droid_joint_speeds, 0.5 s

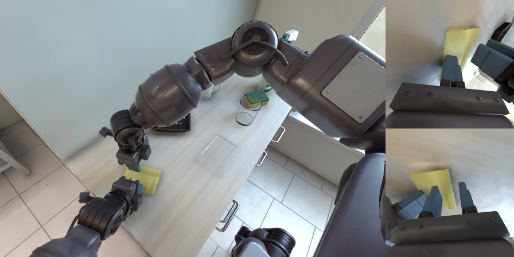R joints 126 21 -113 76 -63 59 40, 660 108 899, 0 -1 -100, 50 -87 1, 35. L joints 65 74 -61 122 68 -33 96, 604 157 874, 35 -62 -70, 36 -61 71, 0. Torso joints 157. Camera 353 229 1441, 41 -50 -76, -71 -70 8

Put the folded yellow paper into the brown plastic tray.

[0.01, 0.04, -0.04, 0.17, -0.06, -0.11, 0.12, 0.61, 0.00, 0.00, 0.00, 0.00, 0.00, 0.00, 0.00, 1.00, -0.001]
